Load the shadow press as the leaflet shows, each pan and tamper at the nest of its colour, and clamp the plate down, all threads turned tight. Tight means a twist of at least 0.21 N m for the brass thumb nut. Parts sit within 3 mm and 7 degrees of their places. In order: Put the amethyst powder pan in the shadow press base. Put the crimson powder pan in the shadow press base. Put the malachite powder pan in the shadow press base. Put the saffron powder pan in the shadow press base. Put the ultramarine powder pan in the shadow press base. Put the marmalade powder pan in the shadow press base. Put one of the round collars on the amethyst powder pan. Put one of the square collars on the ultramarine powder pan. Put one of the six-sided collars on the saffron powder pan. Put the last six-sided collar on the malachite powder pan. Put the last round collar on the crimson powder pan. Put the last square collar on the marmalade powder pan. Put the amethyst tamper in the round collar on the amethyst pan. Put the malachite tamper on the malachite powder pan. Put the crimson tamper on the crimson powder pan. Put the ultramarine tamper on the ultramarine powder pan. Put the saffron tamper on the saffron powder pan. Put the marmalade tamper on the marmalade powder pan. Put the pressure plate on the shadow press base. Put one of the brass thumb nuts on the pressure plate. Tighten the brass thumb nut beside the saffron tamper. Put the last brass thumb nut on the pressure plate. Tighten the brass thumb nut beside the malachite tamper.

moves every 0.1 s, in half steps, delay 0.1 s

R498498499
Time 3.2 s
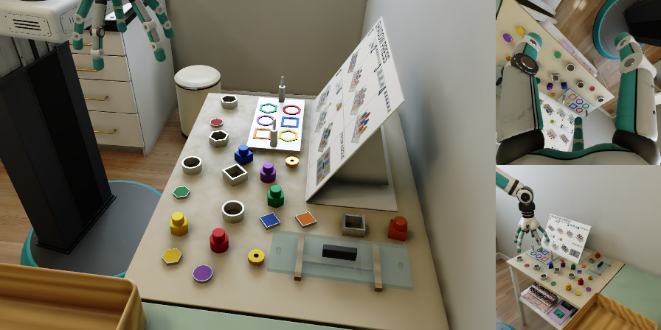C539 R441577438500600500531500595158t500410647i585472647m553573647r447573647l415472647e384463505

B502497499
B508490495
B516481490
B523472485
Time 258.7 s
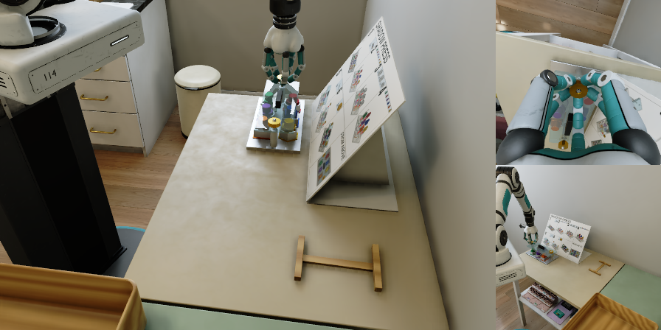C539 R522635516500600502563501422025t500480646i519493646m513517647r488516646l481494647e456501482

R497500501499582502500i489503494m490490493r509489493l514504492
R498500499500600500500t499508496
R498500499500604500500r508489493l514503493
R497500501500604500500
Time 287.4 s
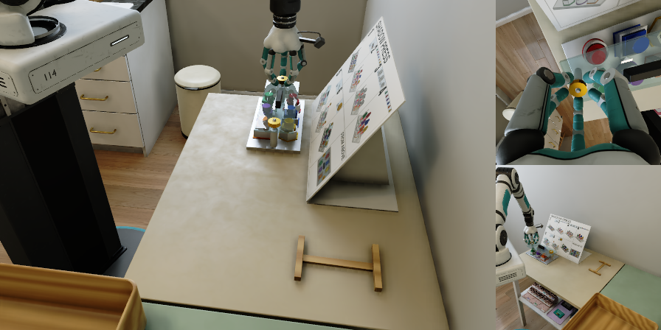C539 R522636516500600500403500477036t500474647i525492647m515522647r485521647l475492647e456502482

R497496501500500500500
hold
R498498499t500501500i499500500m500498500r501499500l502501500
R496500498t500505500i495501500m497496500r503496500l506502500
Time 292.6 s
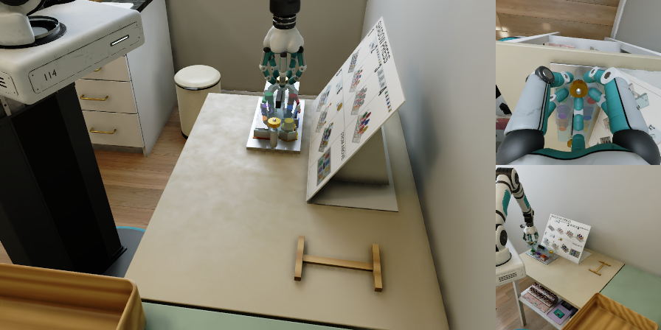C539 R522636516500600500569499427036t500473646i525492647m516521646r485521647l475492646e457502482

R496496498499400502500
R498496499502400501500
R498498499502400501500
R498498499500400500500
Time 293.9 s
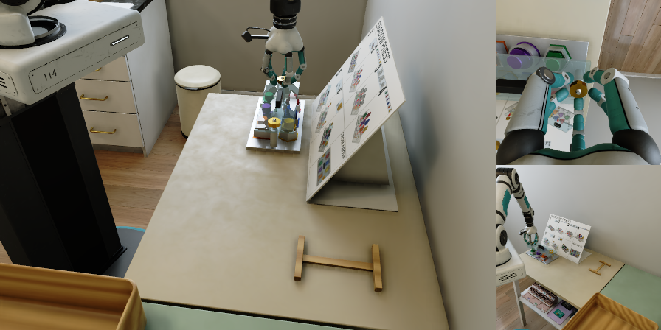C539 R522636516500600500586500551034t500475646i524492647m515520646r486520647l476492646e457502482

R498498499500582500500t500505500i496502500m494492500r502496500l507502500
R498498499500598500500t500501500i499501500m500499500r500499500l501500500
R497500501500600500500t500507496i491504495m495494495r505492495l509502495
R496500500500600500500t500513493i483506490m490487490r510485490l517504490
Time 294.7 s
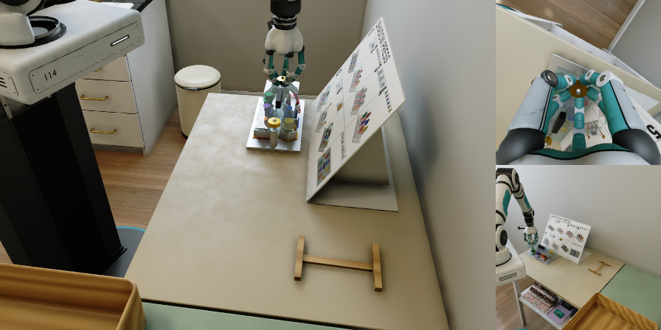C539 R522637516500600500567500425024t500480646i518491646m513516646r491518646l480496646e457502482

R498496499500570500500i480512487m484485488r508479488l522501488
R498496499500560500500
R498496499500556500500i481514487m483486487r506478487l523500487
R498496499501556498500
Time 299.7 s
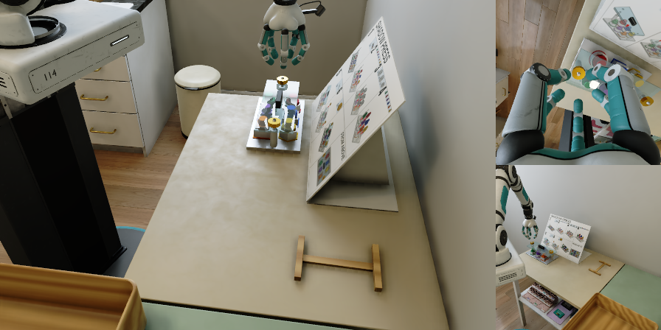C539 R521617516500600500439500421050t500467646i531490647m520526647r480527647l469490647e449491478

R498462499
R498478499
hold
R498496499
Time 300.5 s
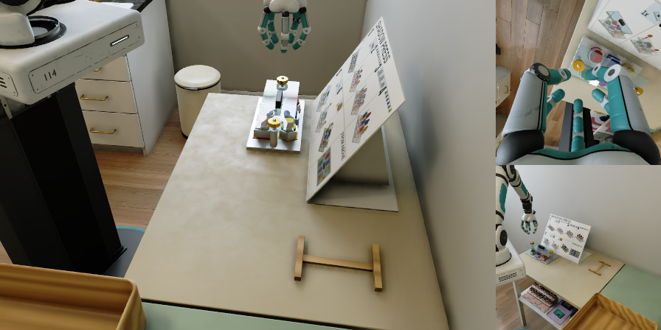C539 R522610516500600500439500421050t500467646i531490647m520526647r480527647l469490647e447489477

hold
hold
hold
hold
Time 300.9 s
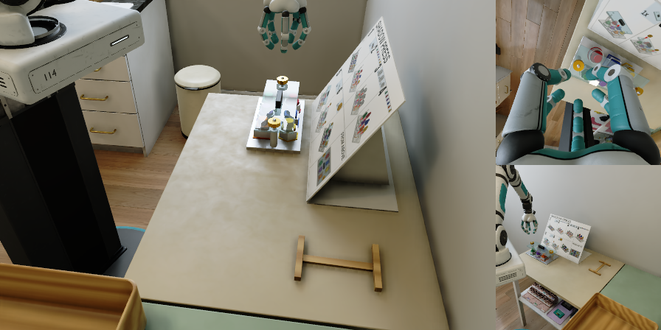C539 R522610516500600500439500421050t500467646i531490647m520526647r480527647l469490647e447489477

done
